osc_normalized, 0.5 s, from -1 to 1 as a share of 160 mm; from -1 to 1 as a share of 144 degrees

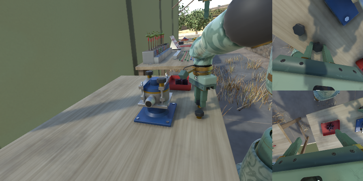R 399 -244 369, 0 0 -100, 0 100 0, 110. L 403 138 30, 0 0 -100, 53 -85 0, 29. Base. Camera 401 707 309, 42 -83 -36, -91 -41 -11

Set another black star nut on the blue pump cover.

[0.000, 0.000, 0.000, 0.000, 0.000, 0.000, -1.00, 0.137, 0.023, 0.695, 0.002, 0.001, 0.283, 1.00, 0.000, 0.000, 0.000]
